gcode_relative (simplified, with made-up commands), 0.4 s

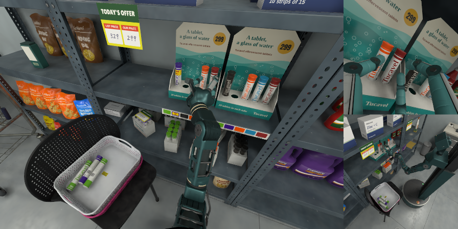R 677 -58 532, 93 -34 16, -34 -94 1, 39, tips 0 -45 154, 18 10 153, -15 9 152. Base. Head 9 43. Camera 112 14 851, 73 12 -68, 16 -99 0

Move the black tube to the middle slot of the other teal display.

G91 G1 X-10.1 Y-63.8 Z5.5 A3.0 B7.1 C1.1 S36.9
M100 (thumb) 0.0 1.6 -0.5
